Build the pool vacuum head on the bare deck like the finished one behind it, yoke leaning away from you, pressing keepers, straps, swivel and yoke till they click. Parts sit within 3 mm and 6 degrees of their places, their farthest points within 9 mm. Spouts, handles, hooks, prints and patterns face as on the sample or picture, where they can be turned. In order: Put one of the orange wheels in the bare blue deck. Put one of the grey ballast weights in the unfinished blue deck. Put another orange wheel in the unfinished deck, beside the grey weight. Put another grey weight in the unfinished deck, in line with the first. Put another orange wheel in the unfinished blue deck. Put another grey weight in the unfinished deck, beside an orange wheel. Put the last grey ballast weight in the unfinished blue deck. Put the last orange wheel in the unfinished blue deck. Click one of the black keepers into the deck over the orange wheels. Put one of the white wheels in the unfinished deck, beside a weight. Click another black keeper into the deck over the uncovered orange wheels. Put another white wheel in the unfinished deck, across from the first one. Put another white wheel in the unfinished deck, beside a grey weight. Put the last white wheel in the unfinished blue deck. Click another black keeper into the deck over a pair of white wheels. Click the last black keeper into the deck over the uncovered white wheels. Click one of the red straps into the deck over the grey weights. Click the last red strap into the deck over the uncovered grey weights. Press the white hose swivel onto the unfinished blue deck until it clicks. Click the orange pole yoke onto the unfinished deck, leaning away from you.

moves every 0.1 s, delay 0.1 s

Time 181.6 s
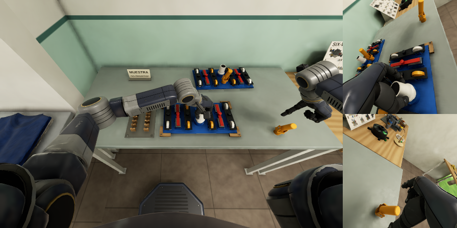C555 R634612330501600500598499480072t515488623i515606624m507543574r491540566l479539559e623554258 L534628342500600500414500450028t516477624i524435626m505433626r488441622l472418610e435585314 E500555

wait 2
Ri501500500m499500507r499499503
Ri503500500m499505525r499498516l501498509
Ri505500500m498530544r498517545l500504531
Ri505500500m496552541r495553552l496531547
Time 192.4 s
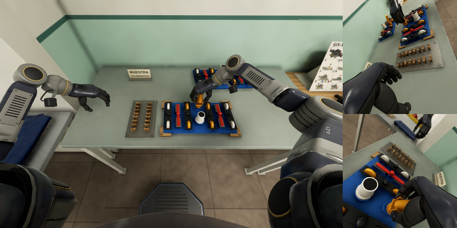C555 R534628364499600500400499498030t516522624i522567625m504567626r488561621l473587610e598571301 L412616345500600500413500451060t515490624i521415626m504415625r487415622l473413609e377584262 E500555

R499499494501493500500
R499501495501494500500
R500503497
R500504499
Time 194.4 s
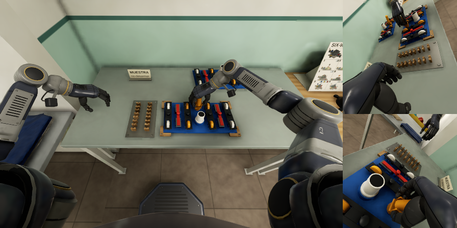C555 R534633364499600501401499490029t516522624i522566625m504566625r488561621l473588610e596574303 L412616346500600500413500451060t515490624i521415626m504415625r487415622l473413609e377584263 E500555

R501522499
hold
hold
R501501501 L501501502
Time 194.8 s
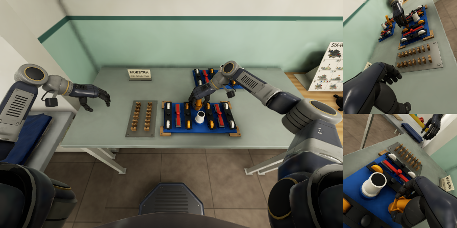C555 R534635364499600501401499489028t515522624i522564624m504567625r488561621l472588610e596575304 L412616346500600500413500451060t515490624i521415626m504415625r487415622l473413609e377584264 E500555

hold
hold
L500498498
hold
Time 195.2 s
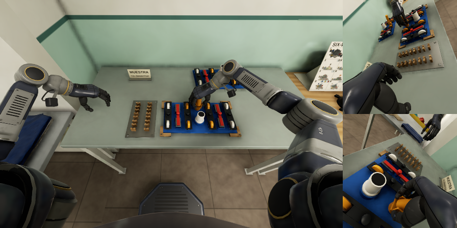C555 R534634363499600500401499489028t515523624i523564625m504568626r488561621l472588610e596575302 L412616346500600500413500451060t515490624i521415626m504415625r487415622l473413609e377584263 E500555

hold
hold
R500500500500500500500
hold
Rm500487496
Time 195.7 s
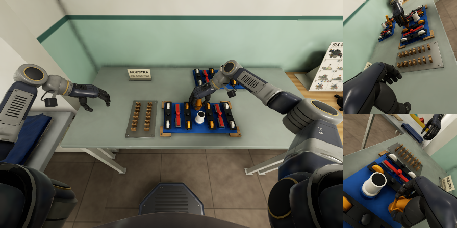C555 R534634363499600500401499489028t515524624i522564625m504568626r488561622l472588610e596575302 L412616346500600500413500451060t515490624i521415626m504415625r487415622l473413609e377584262 E500555

hold
R500499499500500500500
hold
hold
hold
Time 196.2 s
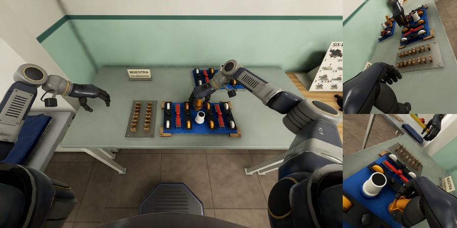C555 R534634362499600500401499488027t515524624i522564625m503568626r488561622l472588610e596575302 L412616345500600500413500451060t515490624i521415626m504415625r487415622l473413609e377584262 E500555

R500499499500500500500
Ri499494498m501485495r500499500
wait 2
Rt503528491
R499500499500501500500t501514497i499497499m501493498l500501500
R499502500501502500500t500499500i500501500m500499500r500501500
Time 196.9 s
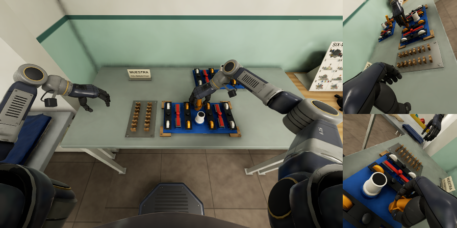C555 R534634362499600500401499488024t514524624i522559624m503569626r488561622l472588610e596575302 L412616345500600500413500451060t515490624i521415626m504415625r487415622l473413609e377584262 E500555

R499503500t500499500i500502500m500502500r500502500l500502499
Rt500498500i500503500m500503500r500503500l500503499
R499502501t500497500i500504501m500504500r500505500l500504499
Rt501492500i500515502m500508500r500514500l500507497
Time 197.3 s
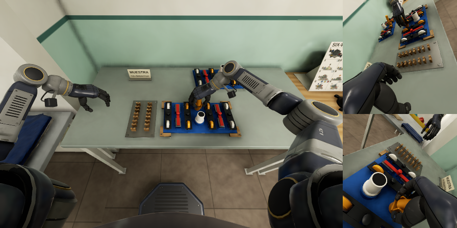C555 R534634362499600501401499489029t514522624i522560623m503571626r488562622l472590609e597575302 L412616345500600500413500451060t515490624i521415626m504415625r487415622l473413609e377584262 E500555

Rt501484500i500529502m500514499r500523500l500512494
Rt501479500i501542500m501520499r500527499
Rt500477499i499551494m501523499r500524500l499509495
R500500499t500482498i498523497m501520499r500521500l499506497
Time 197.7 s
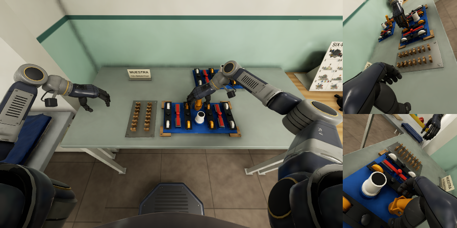C555 R534635363499600501401499489075t515502625i523595625m504590626r488590622l473599605e596575302 L412616345500600500413500451060t515490624i521415626m504415625r487415622l473413609e377584262 E500555

Ri498504500
Rt500493499i500493504m500510500
Rm500508499r500502500
Ri500498501m500501500
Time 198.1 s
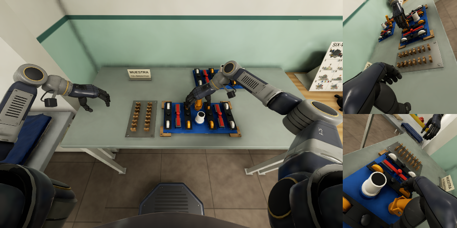C555 R534635362499600501401499489096t515488623i521607624m504607625r487606622l472604602e596575302 L412616345500600500413500451060t515490624i521415626m504415625r487415622l473413609e377584262 E500555

hold
Rt500501500
hold
hold
hold
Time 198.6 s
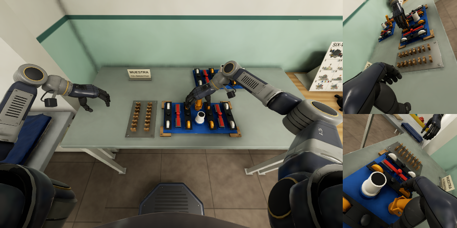C555 R534635362499600501401499489096t515488623i521606624m504607625r487607622l472604602e596575302 L412616345500600500413500451060t515490624i521415626m504415625r487415622l473413609e377584262 E500555

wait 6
R501499499
R501495499
R500490499
R500482499
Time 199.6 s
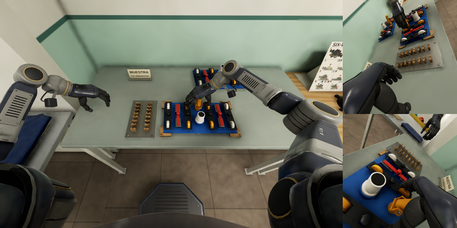C555 R534633362499600501401499489096t515488623i521606624m504607625r487607622l472604602e597575301 L412616345500600500413500451060t515490624i521415626m504415625r487415622l473413609e377584262 E500555

R501472498
R505462497500501500500e507479500
R511453495500503500500e512476495
R524455491499507500500e519478486
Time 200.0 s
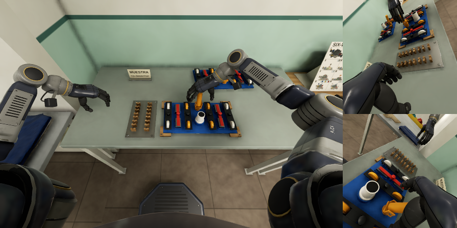C555 R534622362499600501400499490096t515488623i521606624m504607625r487607622l472604602e599569301 L412616345500600500413500451060t515490624i521415626m504415625r487415622l473413609e377584262 E500555

R538463486499511500500e527482474
R549476483500513500500e530491465
R555487481500514500500e529497460
R555495481499515500500e525500459
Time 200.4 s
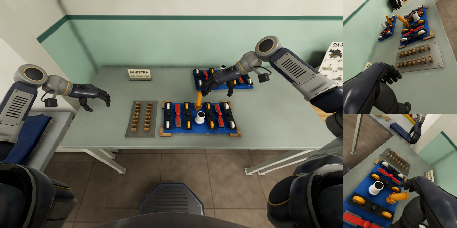C555 R553606356499600501400499508096t515488623i521606624m504607625r487607622l472604602e610562290 L412616345500600500413500451060t515490624i521415626m504415625r487415622l473413609e377585262 E500555

R553498481499515500500e521499459
R547500483500513499500
R539500486500510499500
R528500490500507500500
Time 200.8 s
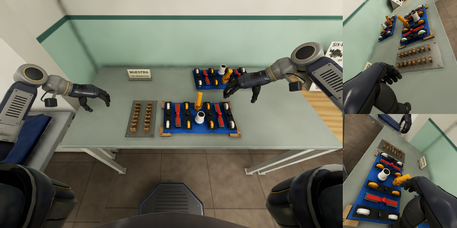C555 R575605349500600501404500529096t515488623i521606624m504607625r487607622l472604602e620562272 L412616345500600500413500451060t515490624i521415626m504415625r487415622l473413609e377584262 E500555

R517500494500505500500
R508500497
R502499498
hold
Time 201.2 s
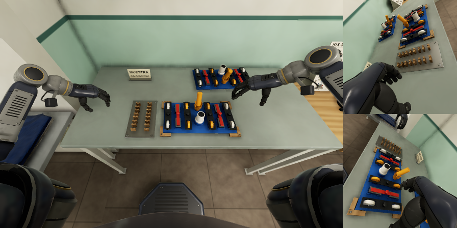C555 R582605347500600501406500535096t515488623i521606624m504607625r487607622l472604602e622563266 L412616345500600500413500451060t515490624i521415626m504415625r487415622l473413609e377584262 E500555

hold
R500500499
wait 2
R499500499
Re500497501
hold
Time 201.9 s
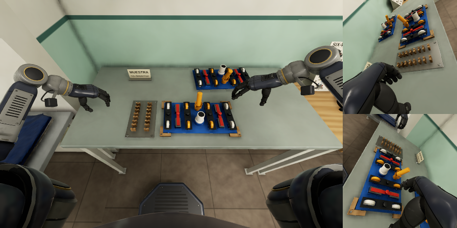C555 R581605347500600500406500534096t515488623i521606624m504607625r487607622l472604602e622563266 L412616345500600500413500451060t515490624i521415626m504415625r487415622l473413609e377584262 E500555

hold
hold
hold
hold
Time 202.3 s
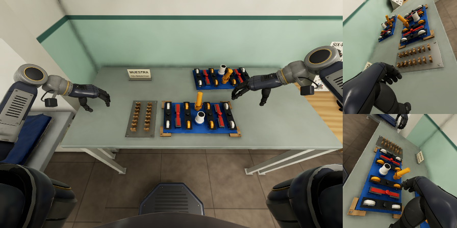C555 R581605347500600500406500534096t515488623i521606624m504607625r487607622l472604602e622562266 L412616345500600500413500451060t515490624i521415626m504415625r487415622l473413609e377584262 E500555

hold
hold
hold
hold
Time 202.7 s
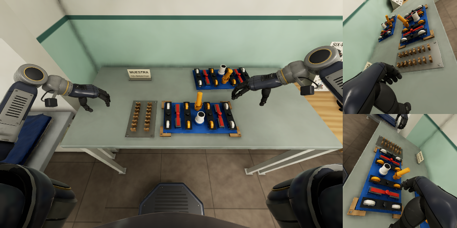C555 R581605347500600500406500534096t515488623i521606624m504607625r487607622l472604602e622562266 L412616345500600500413500451060t515490624i521415626m504415625r487415622l473413609e377584262 E500555

hold
hold
hold
hold
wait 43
done
